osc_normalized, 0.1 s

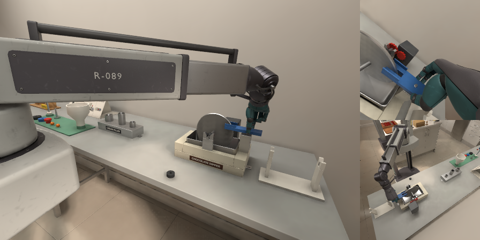R 632 -434 175, 0 3 -100, 99 -11 -1, 33, tips 15 20 122, 24 69 123, 5 68 122, -8 29 72, -16 29 63. Base. Camera -77 -400 416, 89 34 -31, 36 -93 3

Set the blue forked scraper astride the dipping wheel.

[0.004, -0.001, -0.016, 0.000, 0.000, 0.000, 0.60, 0.000, 0.000, 0.000, 0.000, 0.000, 0.000, 0.000, 0.000, 0.000, 0.000, 0.000, 0.000, 0.000, 0.000, 0.000, 0.000, 0.000, 0.000]
